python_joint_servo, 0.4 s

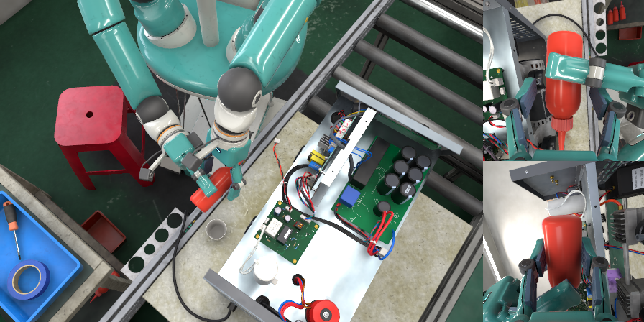R joints -31 48 101 148 46 -76, 575 227 1110, 55 83 1, -12 9 -99, 42. L joints -7 14 92 -23 53 166, 551 236 1115, 41 -5 -91, -42 -90 -14, 70. Torso joints 534. Camera 777 377 1876, -35 -14 -93, -35 94 -1
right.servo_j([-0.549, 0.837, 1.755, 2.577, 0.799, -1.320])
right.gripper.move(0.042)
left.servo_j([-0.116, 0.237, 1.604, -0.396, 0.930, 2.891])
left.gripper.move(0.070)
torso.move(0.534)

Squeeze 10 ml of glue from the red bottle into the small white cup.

right.servo_j([-0.514, 0.899, 1.726, 2.551, 0.840, -1.329])
right.gripper.move(0.040)
left.servo_j([-0.127, 0.190, 1.602, -0.379, 0.966, 2.870])
